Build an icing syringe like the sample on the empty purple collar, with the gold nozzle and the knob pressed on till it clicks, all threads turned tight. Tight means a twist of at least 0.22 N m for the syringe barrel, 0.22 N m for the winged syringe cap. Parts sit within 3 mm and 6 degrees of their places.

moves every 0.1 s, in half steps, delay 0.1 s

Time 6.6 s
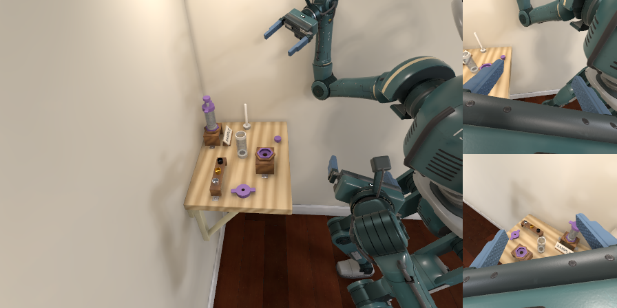C543 R528578463421539453442477578110e580630480 L563610350525530592593519469110e587650268

hold
B501502500
B504506500
B508511500
B513516500
B517522500
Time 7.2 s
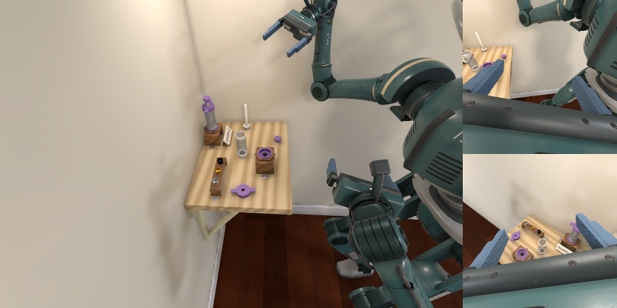C543 R526578458421539453442477578110e577630476 L560610346524530592593519469110e585650264

B520526500
B523530500
B525533500
B526535500
B527536500
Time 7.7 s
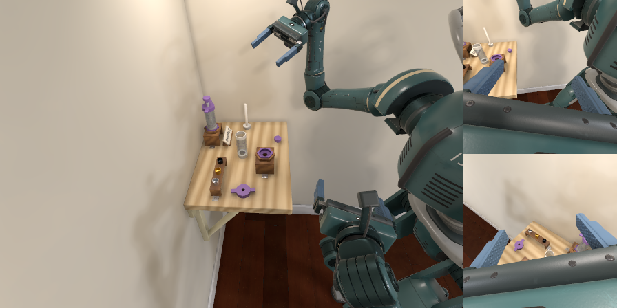C543 R514578441421539453442477578110e566630459 L549610328524530592593519469110e573650246

B528536500
B527536500
B526535500
B524532500
B522528500
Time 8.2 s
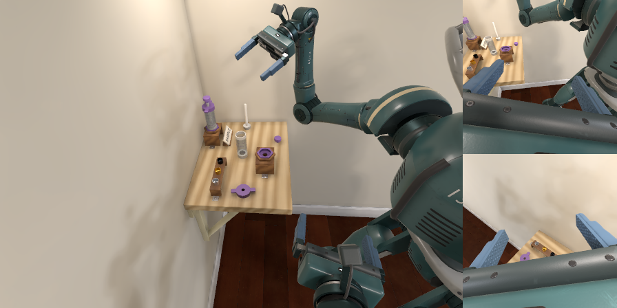C543 R501578421421539453442477578110e553630439 L536610308524530592593519469110e560650226

B519525500
B515521500
B512516500
B508510500
hold
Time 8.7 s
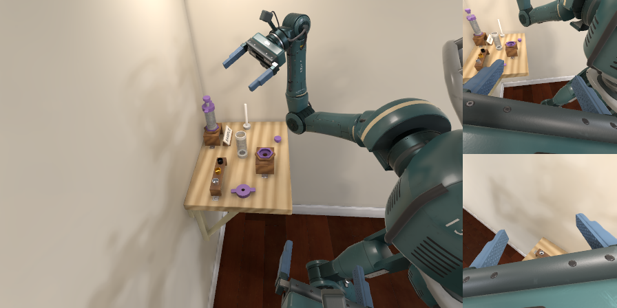C543 R494578410421539453442477578110e546630428 L529610297525530592593519469110e553650216

hold
hold
hold
hold
hold
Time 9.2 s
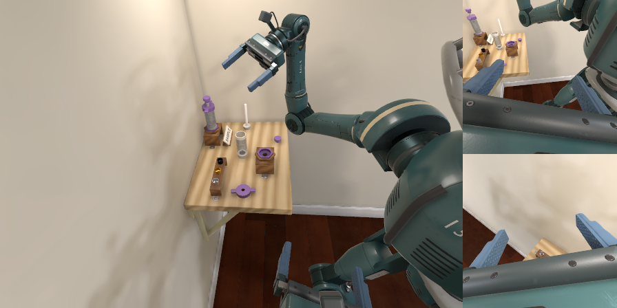C543 R494578410421539453442477578110e546630428 L529610297524530592593519469110e553650216

hold
R500498500 L500498500
R500490500e500490500 L500490500e500490500
R500476500e500476500 L500476500e500476500
R500462500e500462500 L500462500e500462500
R500452500e500452502 L500452500e496454499
R500448500e499448504 L500448500e494452501
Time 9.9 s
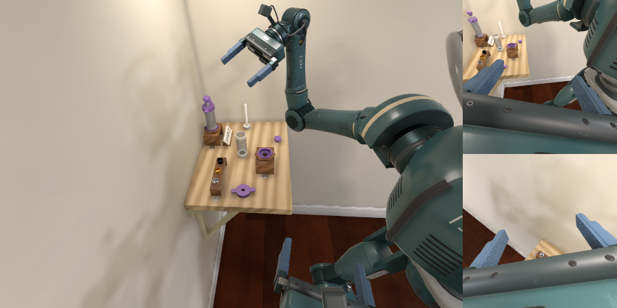C543 R494572410421539453442477578110e546622428 L529604297524530592593519469110e553642216

R500454500e500454502 L500454500e498456500
R500456500e500456500 L500456500e500456500
R500458500e500460500 L500460500e502458500
R500456500e500458500 L500458500e500458500
R500460500e500460500 L500460500e500460500
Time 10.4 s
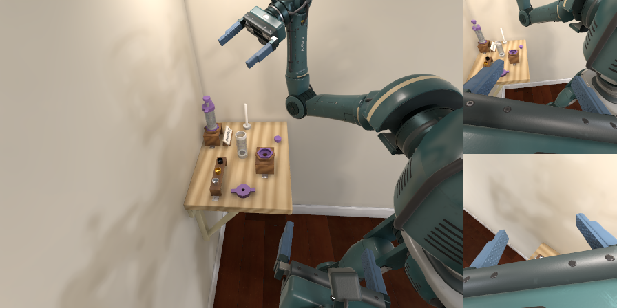C543 R494559410421539453442477578110e545610429 L529591297524530592593519469110e552630216

R500460500e500460500 L500458500e500460500
R500460500e500460500 L500460500e500460500
R500460500e500462500 L500460500e500460500
R500466500e500466498 L500466500e504464501
R500476500e501476494 L500476500e510470500
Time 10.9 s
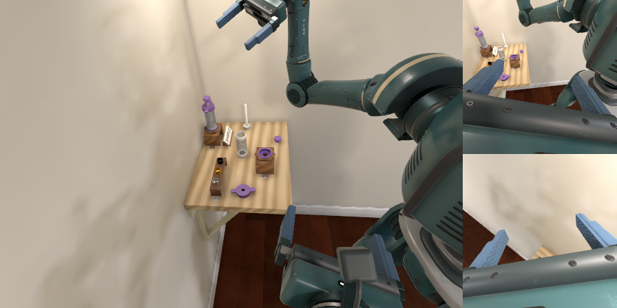C543 R494548410421539453442477578110e545599429 L529580297524530592593519469110e552619216

hold
hold
hold
hold
hold
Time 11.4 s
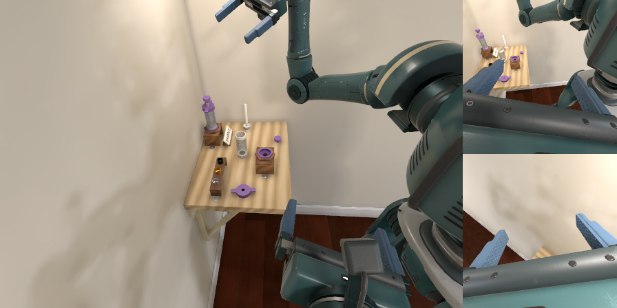C543 R494546410421539453442477578110e546598428 L529579297524530592593519469110e553618216

R492528501499504492460e525514512
R484562502498508484460e551528522
R478588501497512477460e567534526
R476600500498514473460e574530530
R476608500498516473460e566528520
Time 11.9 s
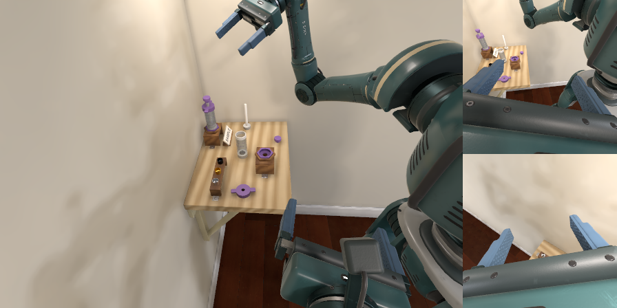C543 R490560410424549457445486582083e559605433 L529579297524530592593519469110e553618216

R478608501498516473461
R478608501500518474500
R478608501500518474500
R480608501500520474500
R481608503500520476500e517530484
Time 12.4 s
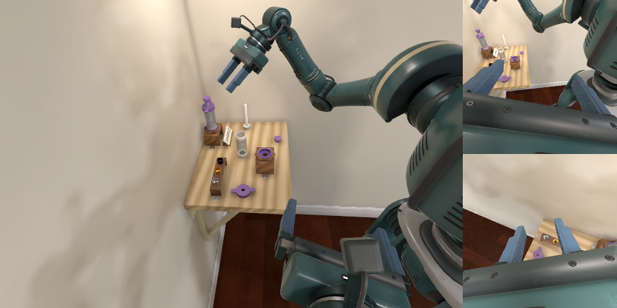C543 R484590410432566468457499590039e567613432 L529578297524530592593519469110e553618216

R481608503502520476500e513530482
R481608503502522476500e511526483
R483606504503524478500e508522485
R483606504503524478500e505522483
R483608504503524478500e501520482
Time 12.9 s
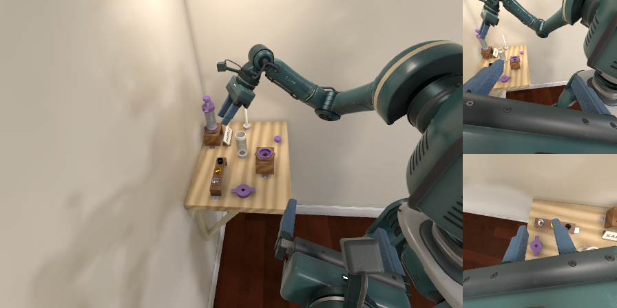C543 R479619411443580482477505597039e570620427 L529579297524530592593519469110e553618216

R481606503503524480500e495520479
R481606505505524481500e489522476
R481604505507524483500e486520472
R481604505507526483500e480520469
R479600505506524485500e477518468
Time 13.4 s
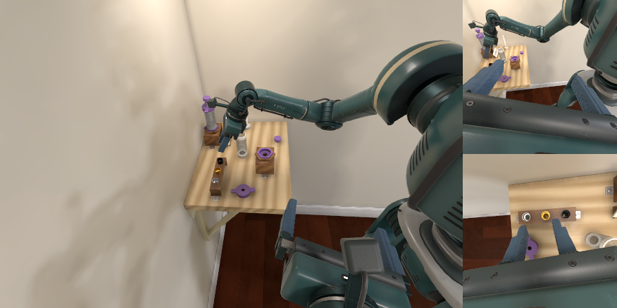C543 R474648412457590497500504600039e567626420 L529578297524530592593519469110e553618216

R481584503506518489500e480514473
R483560504503510494500e485510479
R490530500
hold
hold
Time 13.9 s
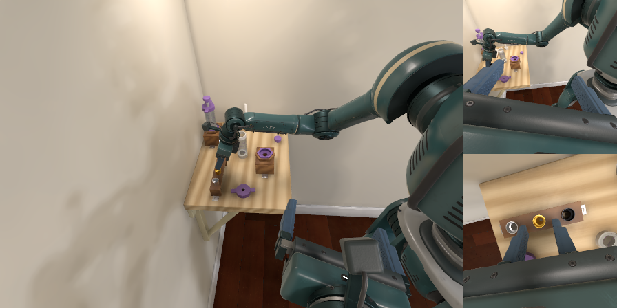C543 R470665413464593504512500599039e563628415 L529578297524530592593519469110e553618216

hold
R496518501
R490538498
R488542498e493500495
R488534500e491490505
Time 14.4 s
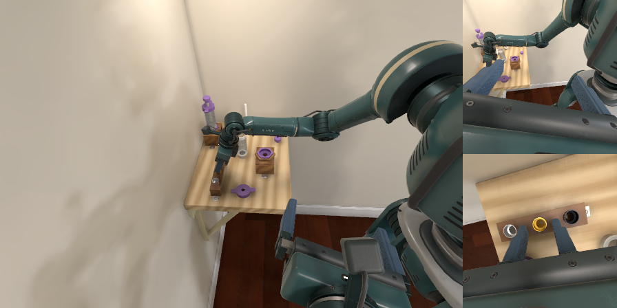C543 R469671412464593504512500599039e563629414 L529578297524530592593519469110e553618216

R491518503502500500500e493490507
hold
R500500500
R500500500500500500480
hold
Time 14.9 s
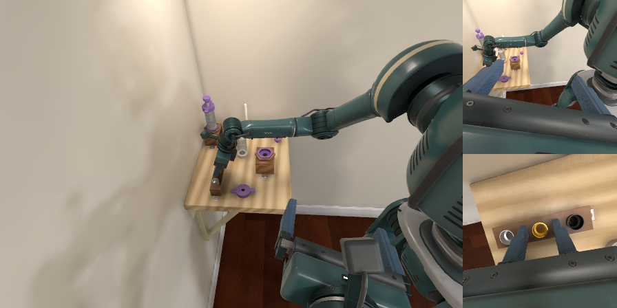C543 R468673413464593505512500599037e562627415 L529578297525530592593519469110e553618216

hold
hold
hold
hold
R500470500500500500496
R502438500500502500500
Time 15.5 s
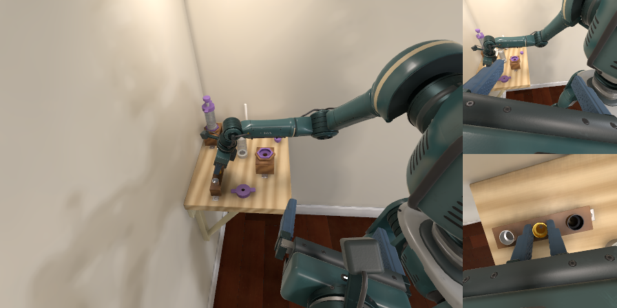C543 R467671413464593505512500599023e562627416 L529578297524530592593519469110e553618216

R510414503498510500500
R523406508498520498500
R546414517498524498500
R569432525500526498500e541476547
R589456530500526498500e566468561
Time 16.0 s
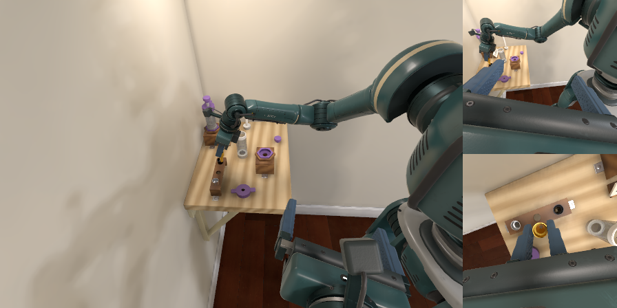C543 R477649416465593510528500596023e566622424 L529578297525530592593519469110e553618216

R596472531500526500500e580466561
R600490531498526500500
R602504532500526500500
R600518531500526500500
R594530531500526500500e595516486
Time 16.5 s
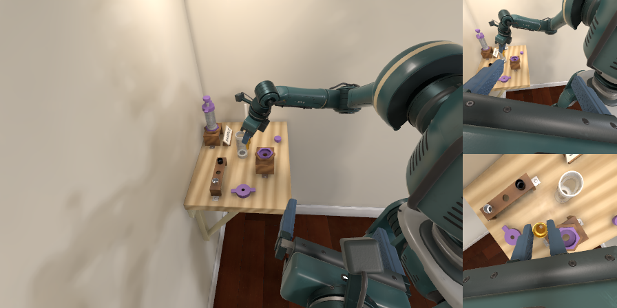C543 R504646424468593518550500586023e590617433 L529578297525530592593519469110e553618216

R571540523500520498500e574520479
R544544517502514498500
R519530509
R506512503500502500500
hold
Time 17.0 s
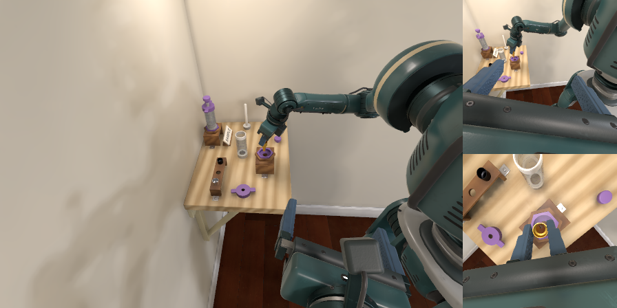C543 R514654428471593522560500580023e601621429 L529578297525530592593519469110e553618216

hold
R502514500503500496500
R504528503507500493500
R503538505
R502544500
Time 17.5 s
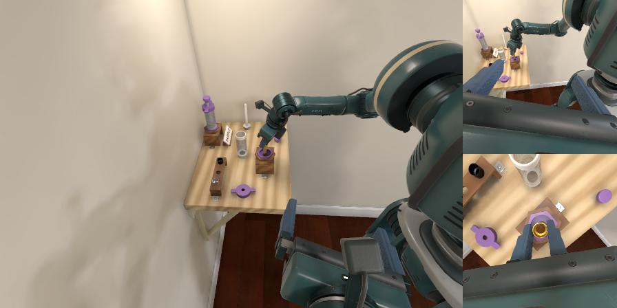C543 R515659428474593525560496580023e601621429 L529578297524530592593519469110e553618216

R502542498
R500530500
R500520500
R500512500
hold
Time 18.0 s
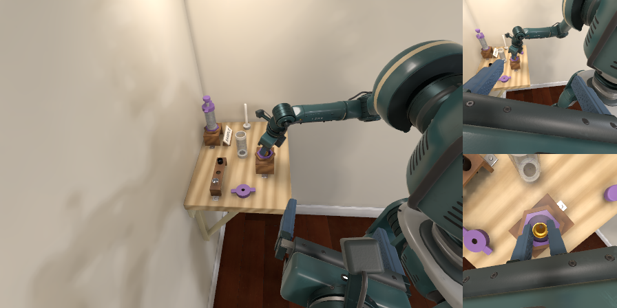C543 R515666428473593525560496580023e603623428 L529578297524530592593519469110e553618216

R500500500500500500510
R500500500500500500504
hold
hold
hold
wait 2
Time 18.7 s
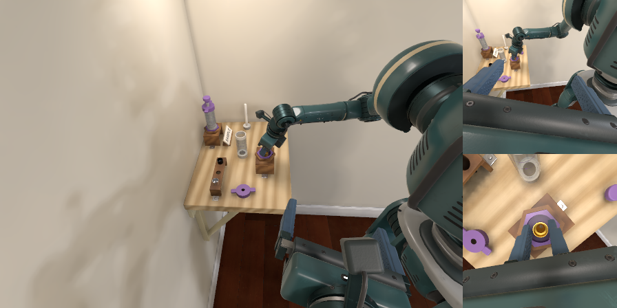C543 R515667428473593525560496580027e603623427 L529578297524530592593519469110e553618216

hold
R498476500501488494500
R496452501504474488500
R489442508505454483500
R481446515506436475500
R470452522504426472500
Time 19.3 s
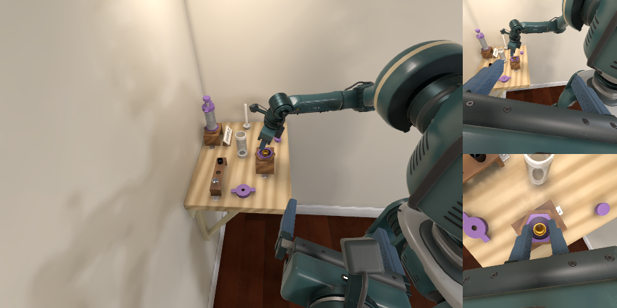C543 R513656430478596520530487595027e597612436 L529578297524530592593519469110e553618216

R464458525504424472534e443432540
R459466528502424476500e443438530
R457470530499424478500e442442522
R454476534497424479500e442456511
R454482536497424481500e440482497
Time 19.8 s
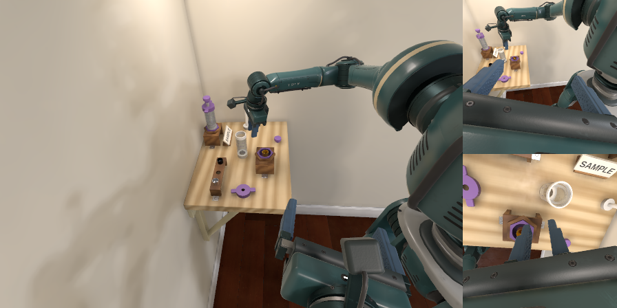C543 R502647437490599509458488590032e581596444 L529578297524530592593519469110e553618216

R454494534494422483500e436508484
R455506530494424485500
R466520521494438489500 L500500500
R482526513495456493500
R493520505498476498500
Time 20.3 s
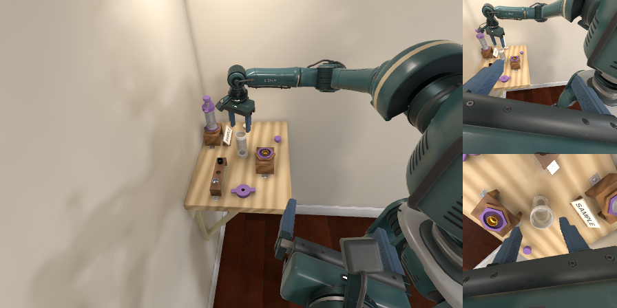C543 R492650444500600500414500551061e567599439 L529578297524530592593519469110e553618216

hold
hold
hold
R502520502
R501540504
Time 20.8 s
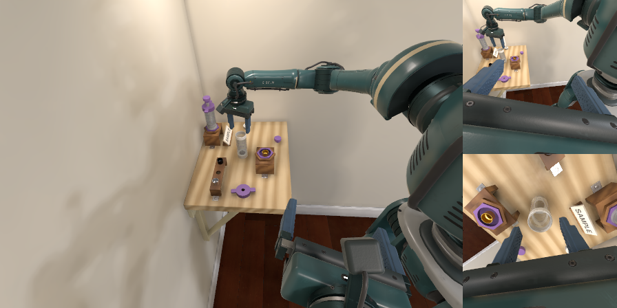C543 R492652445500600500412500548061e567600439 L529578297524530592593519469110e553618216

R501554504
R500556502
R500550500
R500538500
R500520500
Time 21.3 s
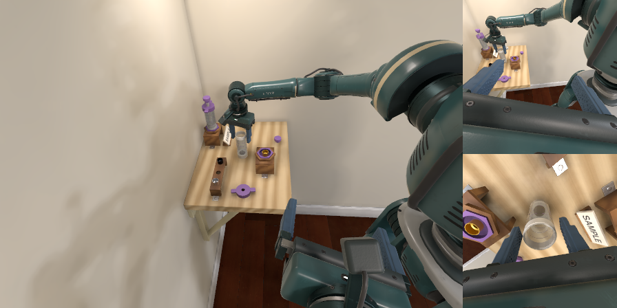C543 R492665445500600500412500548061e567604437 L529578297524530592593519469110e553618216

hold
R500500500
R500500500500500498476
hold
hold
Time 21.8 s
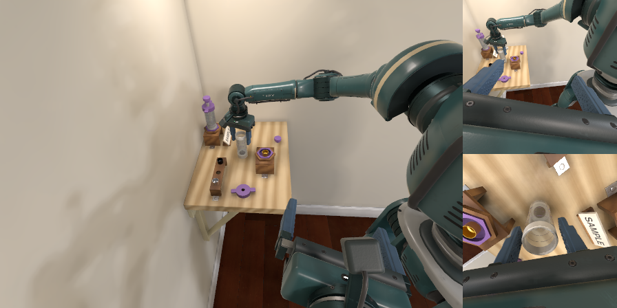C543 R492666445500600500412500548048e566605436 L529578297524530592593519469110e553618216

hold
hold
hold
hold
R500500500500500500490
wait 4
R500474500500488500500
R502446500500472500500
R507430497500448500500
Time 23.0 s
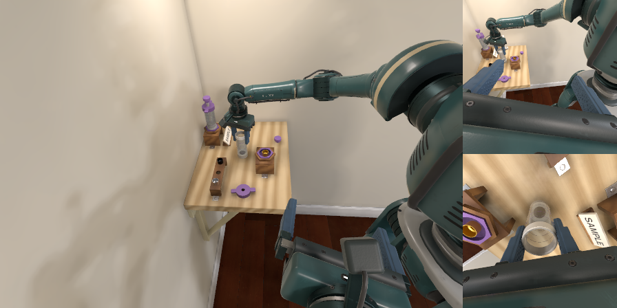C543 R492663445500600500409500542044e567602438 L529578297525530592593519469110e553618216

R511428492500430500500e515470519
R519428485500420500500e521464521
R527434480500418500500
R536440473500416500500
R543450468500418498500
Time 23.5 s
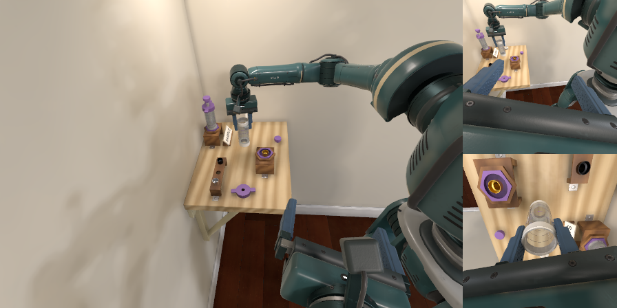C543 R497644441499600501403499476044e574590444 L529578297525530592593519469110e553618216

R548460465500418498500
R552472461500418500500
R555488456500418500500e527348506
R555502458500420498500e513378492
R539520472500438498500
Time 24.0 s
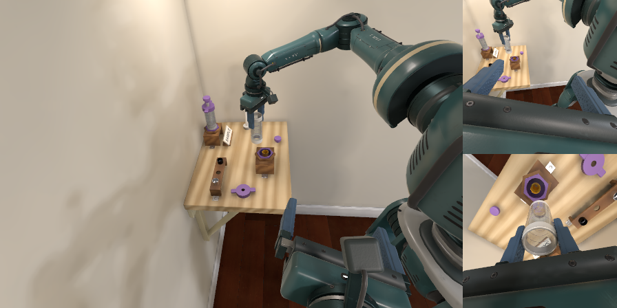C543 R511637431500600501447500415044e582558447 L529578297525530592593519469110e553618216

R522534485500456500500
R509526495500478500500
hold
R500498500500500500500
R500498500
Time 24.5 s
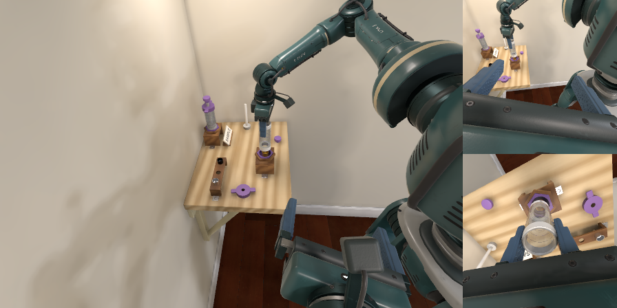C543 R516642428500600500472500404044e582557447 L529578297525530592593519469110e553618216

hold
R500502500
R500514498
R501526496
R501526496
